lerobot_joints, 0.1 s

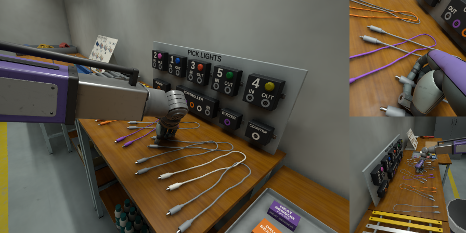R joints 13 76 121 36 -69 -59, 647 -17 -6, -23 14 -96, 76 65 -8, 0, tips 18 36 103, 20 57 102, 7 35 83, -8 30 75, -17 31 67. Torso joints 693. Base. Camera 311 -461 390, 61 65 -46, 75 -66 6
{"j1.pos": 12.9, "j2.pos": 75.5, "j3.pos": 121.2, "j4.pos": 36.3, "j5.pos": -69.4, "j6.pos": -59.2, "grip.pos": 0, "thumb_x.pos": 17.8, "thumb_y.pos": 36.1, "thumb_z.pos": 102.8, "index_x.pos": 19.8, "index_y.pos": 56.7, "index_z.pos": 101.8, "middle_x.pos": 6.6, "middle_y.pos": 34.9, "middle_z.pos": 82.9, "ring_x.pos": -8.4, "ring_y.pos": 30.5, "ring_z.pos": 75.3, "little_x.pos": -17.2, "little_y.pos": 31.1, "little_z.pos": 66.8, "t1.pos": 692.5, "forward.pos": 0.0, "left.pos": 0.0, "turn_left.pos": 0.0}

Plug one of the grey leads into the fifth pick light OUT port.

{"j1.pos": 12.9, "j2.pos": 75.3, "j3.pos": 121.7, "j4.pos": 36.3, "j5.pos": -69.3, "j6.pos": -59.4, "grip.pos": 0, "thumb_x.pos": 21.9, "thumb_y.pos": 62.1, "thumb_z.pos": 84.7, "index_x.pos": 24.9, "index_y.pos": 35.3, "index_z.pos": 84.3, "middle_x.pos": 6.6, "middle_y.pos": 32.9, "middle_z.pos": 78.9, "ring_x.pos": -8.4, "ring_y.pos": 29.5, "ring_z.pos": 71.3, "little_x.pos": -15.8, "little_y.pos": 30.2, "little_z.pos": 62.8, "t1.pos": 692.2, "forward.pos": 0.3, "left.pos": 0.0, "turn_left.pos": 0.0}
